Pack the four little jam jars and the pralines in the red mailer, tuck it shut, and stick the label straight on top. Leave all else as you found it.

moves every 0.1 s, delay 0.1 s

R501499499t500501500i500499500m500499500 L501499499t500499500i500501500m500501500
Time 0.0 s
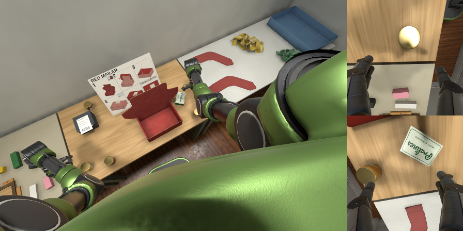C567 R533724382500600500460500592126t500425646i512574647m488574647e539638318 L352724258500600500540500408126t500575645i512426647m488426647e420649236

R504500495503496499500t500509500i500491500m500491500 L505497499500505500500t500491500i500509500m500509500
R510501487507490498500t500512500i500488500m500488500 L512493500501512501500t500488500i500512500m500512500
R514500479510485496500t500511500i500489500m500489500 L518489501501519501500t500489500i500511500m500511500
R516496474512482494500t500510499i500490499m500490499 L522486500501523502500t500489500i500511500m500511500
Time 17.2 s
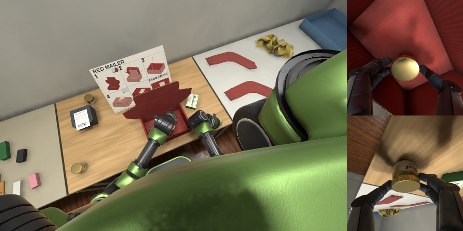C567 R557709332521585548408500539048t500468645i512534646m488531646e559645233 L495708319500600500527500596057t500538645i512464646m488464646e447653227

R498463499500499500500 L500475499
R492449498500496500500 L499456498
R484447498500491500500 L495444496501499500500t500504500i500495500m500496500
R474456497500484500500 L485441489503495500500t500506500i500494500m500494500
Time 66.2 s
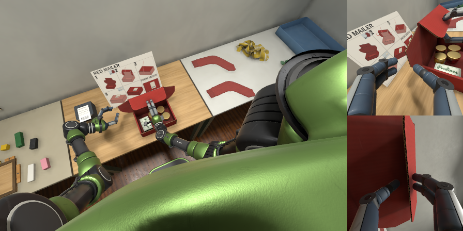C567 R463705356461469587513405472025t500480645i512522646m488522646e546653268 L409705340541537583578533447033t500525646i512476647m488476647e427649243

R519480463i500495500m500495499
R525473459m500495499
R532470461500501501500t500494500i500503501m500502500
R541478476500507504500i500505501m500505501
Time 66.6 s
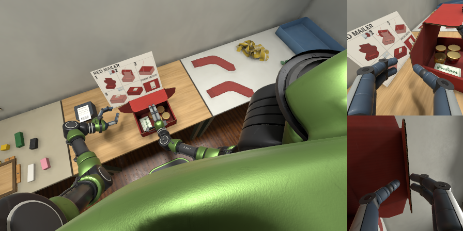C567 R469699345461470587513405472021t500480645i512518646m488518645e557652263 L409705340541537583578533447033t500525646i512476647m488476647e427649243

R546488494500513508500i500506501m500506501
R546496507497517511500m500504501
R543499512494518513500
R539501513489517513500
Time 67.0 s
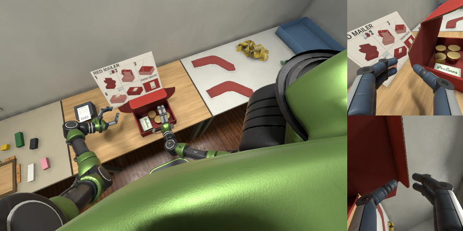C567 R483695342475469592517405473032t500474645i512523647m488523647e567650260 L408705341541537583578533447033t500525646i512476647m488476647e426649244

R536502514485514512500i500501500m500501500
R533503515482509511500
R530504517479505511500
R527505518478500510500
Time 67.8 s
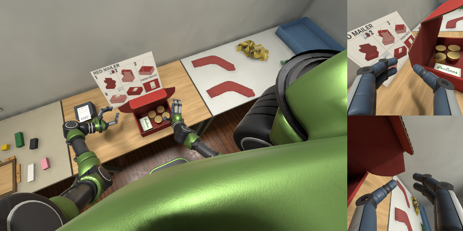C567 R502699354490507599535407510033t500474645i512525647m488524647e571647245 L408705341541537583578533447033t500525646i512476647m488476647e427649244

R513503517483488506500
R511504517483485506500
R510503518483483506500
R509503518483482506500
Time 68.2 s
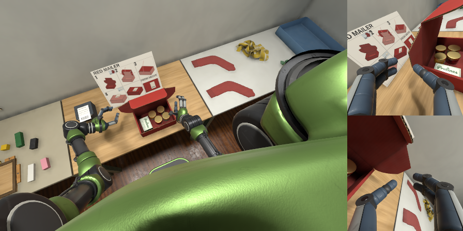C567 R507701359478525594537413532033t500474645i512525647m488524647e562647237 L408705341541537583578533447033t500525646i512476647m488476647e427649244

R508503518484481506500
R508505518484481505500
R509505518484481505500
R509506518484481505500
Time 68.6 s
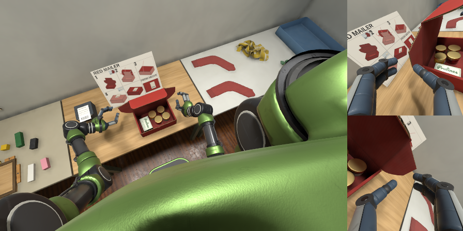C567 R509703365457539581533423555033t500474645i512525647m488524647e550650243 L408705341541537583578533447033t500525646i512476647m488476647e427649244

R509506518484481505500
R509507519485481506500
R509507519485481506500
R509507520484482507500
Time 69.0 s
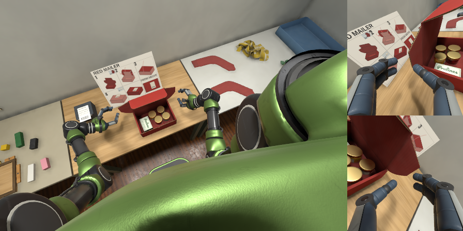C567 R511705371439549563524436573033t500474645i512525647m488524647e546653260 L408705340541537583578533447033t500525646i512476647m488476647e427649243

R510507521484482507500
R510507523484483508500
R510507526484484510500
R509504527484487512500
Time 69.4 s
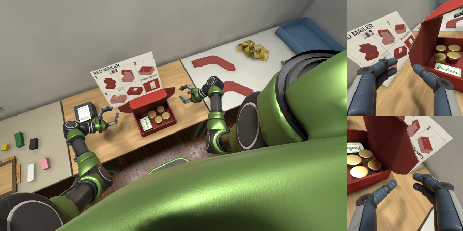C567 R513708377424552540513451586033t500474645i512525647m488524647e548652283 L408705340541537583578533447033t500525646i512476647m488476647e427649243

R507498528486490515500
R499492521490495516500
R488488512495499514500
R484489503499501510500
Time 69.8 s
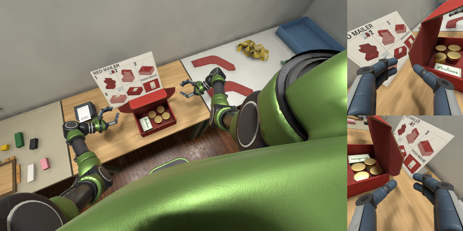C568 R514707385413543525510466594033t500474645i512525647m488524647e552644307 L408705340541538583578533447033t500525646i512476647m488476647e427649242

R487493499
hold
hold
hold
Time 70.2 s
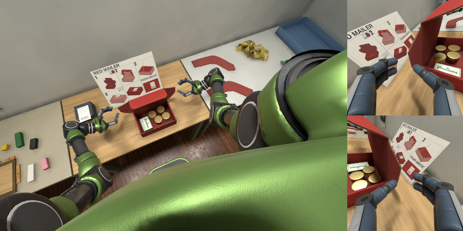C567 R511705386411537526513467593033t500474645i512525647m488524647e552643310 L409705340541537583578533447033t500525646i512476647m488476647e427649243

hold
R488499493 L513500505
R476498487500500499500 L525500510
R468498483 L532499512
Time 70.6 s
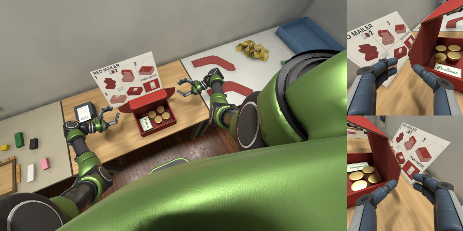C568 R509705385411537526513467594033t500474645i512525647m488524647e552643309 L410705341541538583578533447033t500525646i512476647m488476647e427649243

R471498485 L529498511
R481499490 L519498507
R490499495 L510500503
hold
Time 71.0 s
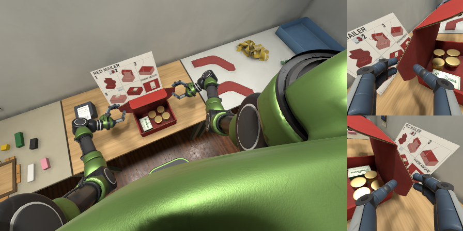C567 R500705381411538526513467594033t500474645i512525647m488524647e548646303 L419705345541538583578533447033t500525646i512476647m488476647e431650242

Rt500504500i500496500m500496500 Lt500495500i500504500m500504500
Rt500505500i500495500m500495500 L501499499i500505500m500505500
Ri500495500m500495500 Lt500494500i500505500
Rt500505500i500495500m500495500 Lt500494500i500505500m500505500
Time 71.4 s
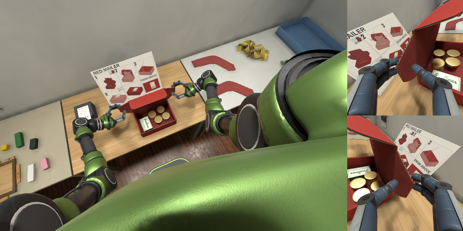C567 R500705381411538526513467594026t500478645i512521647m488521647e548646303 L419705345541538583578533447025t500521646i512479647m488479647e431650242

Rt500505500i500495500m500495500 L500499499t500495500i500505500m500505500
Rt500505500i500495500m500495500 Lt500494500i500505500m500505500
Rt500505500i500495500m500495500 Lt500494500i500505500m500505500
Rt500505500i500495500m500495500 Lt500494500i500506500m500505500
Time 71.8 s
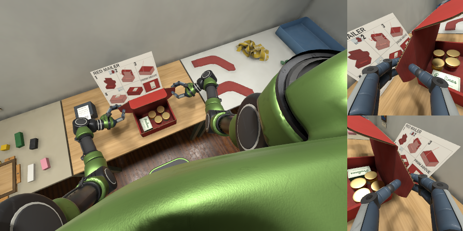C567 R500705381411538526513467594016t500483645i512516647m488516647e548646303 L419705345541537583578533447014t500515646i512484647m488484647e431650242

Rt500505500i500495500m500495500 Lt500494500i500506500m500505500
Rt500505500i500495500m500495500 Lt500494500i500506500m500505500
Rt500505500i500495500m500495500 Lt500495500i500506500m500505500
Rt500505500i500494500m500494500 Lt500498499i500503499m500501500
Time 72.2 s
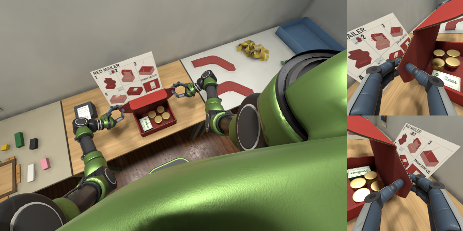C567 R500705381411538526513467594005t500489645i512511647m488511647e548646303 L419705345541537583578533447004t500509646i512489648m488489647e431650242

Rt500501499i500498499m500498499 Lt500494497i500506497m500505498
Rt500505497i500495497m500495497 Lt500489494i500510495m500508496
Rt500510495i500492496m500492496 Lt500487493i500511494m500510495
Rt500513494i500490496m500491496 Li500511495
R501499498499501500500i500491496 L500499498500499500500t500488494i500511495
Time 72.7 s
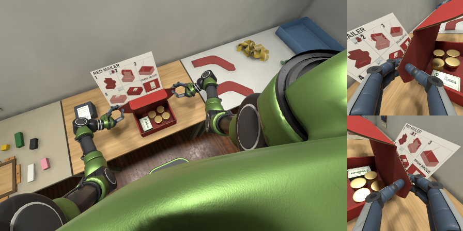C567 R500705381411538526513467594001t500491645i512509646m488508646e548646303 L419705345541538583578533447000t500507645i512490647m488490646e431650242

R501499492495504502500m500491496 L504499494498496496500
R501499486490508504500i500491496 L509500490496491491500
R501500480486512505500 L513500486495487487500
R500499477485515506500i500491496 L517500484494485485500
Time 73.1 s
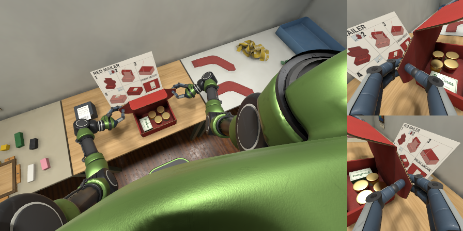C568 R500705378412538528518474595000t500492644i512509646m488508646e548647300 L420705343539538584582527450000t500507644i512490646m488490646e433651240

R498500474485516506500 L519500483494485484500
R496500474485516507500t500508496m500489495 L522500484495485484500t500491497m500512496
R494500475487514506500 L522500487496486486500
R493500479489513506500 L520500491497487488500
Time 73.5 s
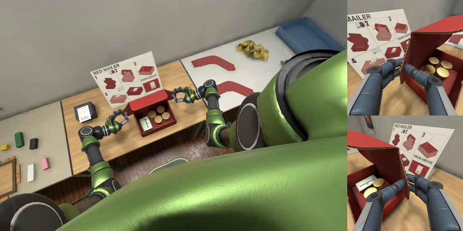C567 R500706372415538536536491593000t500493644i512508646m488509646e548650289 L426706339530538587593509464000t500505644i512490646m488490646e439652232

R492500481491512505500 L518500493498488490500
R492500483492512505500 L517501493498488490500
R492500484492511505500 L517501494499488491500
R491500485492511505500 L517501496499488491500t500490495m500509496
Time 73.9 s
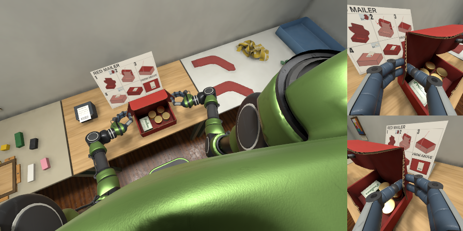C567 R498706367419538544549503587000t500492644i512508646m488508646e547652279 L431706337522538590597497477000t500506645i512491646m488491646e444653224

R490500486492511505500 L517501497499489491500
R489500486492511505500 L516501498499489490500
R489501487493511506500 L515501498499489490500
R489501488493511506500 L515502499499490490500
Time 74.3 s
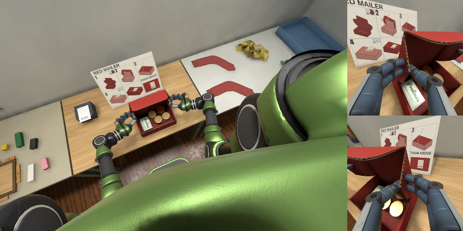C567 R495706363423538551559513580000t500491644i512507645m488508646e546653270 L435706337514537592599487490000t500507645i512491646m488491646e448653218

R489501489492510506500 L514502500499490490500
R491502489492510506500 L515503499499491490500
R495508483491508507500t500512495i500493498m500491497 L515509492499492489500t500488494i500508498
R500515477491506507500 L516516484499494489500
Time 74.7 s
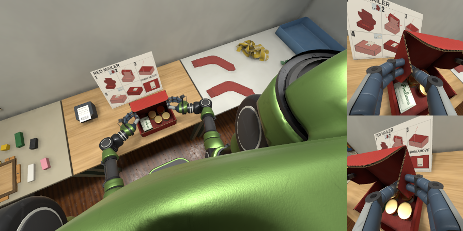C567 R492707361427538557567523571001t500490645i512508645m488508646e546653264 L439707337507537593597477502000t500508646i512491645m488490646e449652214

R504521474492504506500 L516522478499496490500
R506525474494502504500 L514526477499498493500
R507527477m500488494 L512528479
R507529480 L510530480
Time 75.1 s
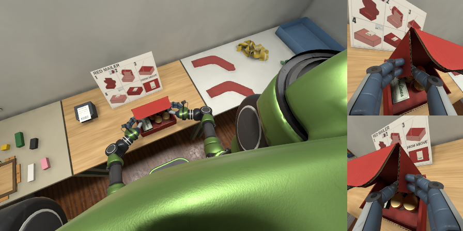C567 R494713354428538558569532565002t500491645i512509646m488510647e546653260 L443713332505537593594468508001t500508646i512490646m488489647e450652211

R506531483 L508531483
R506530486 L506531486
R504523490500499500500 L504523490
L503514494
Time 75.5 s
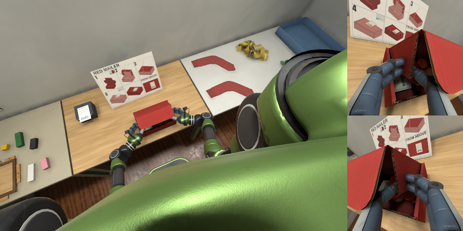C567 R496722349428538558569533565001t500491645i512508646m488509646e546653261 L445722326505537593594467508000t500508646i512491646m488490646e450652211

hold
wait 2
Rt500509496i500495499m500493498
Rt500503498i500498499m500497499
Rt500499500i500501500m500501500
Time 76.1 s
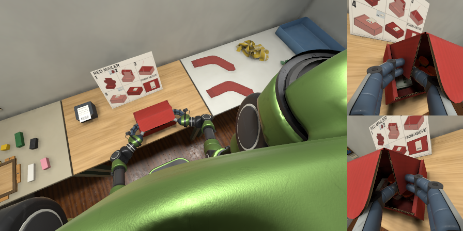C567 R497724348428537558569533565001t500490645i512508646m488509646e546653262 L446724325506537593594467507000t500508646i512491646m488490646e449652212

Rt500498500i500502500m500502500 L501501499500501500500
Rt500497500i500504500m500503500
R499500499t500496500i500505500m500504500
Rt500494500i500506501m500506500
Rt500494500i500507501m500506500
